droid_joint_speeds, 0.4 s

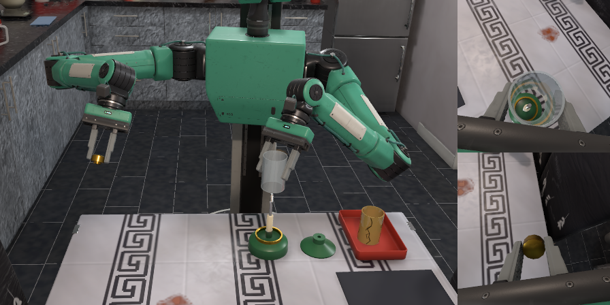R joints 92 58 -79 108 -117 81 -145, 673 -333 236, 61 -8 -79, 17 -96 23, 30. L joints 63 26 -42 109 -131 95 29, 662 92 230, 58 -30 -76, -46 -89 1, 57. Torso joints 510. Base. Camera 1687 105 779, -89 -10 -44, -13 99 2

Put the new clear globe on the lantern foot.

[0.00, 0.00, 0.00, 0.00, 0.00, 0.00, 0.00, 1.00, -0.20, 0.06, -0.08, 0.06, -0.14, -0.19, -0.01, 0.53, 0.000, 0.000, 0.000, 0.000]
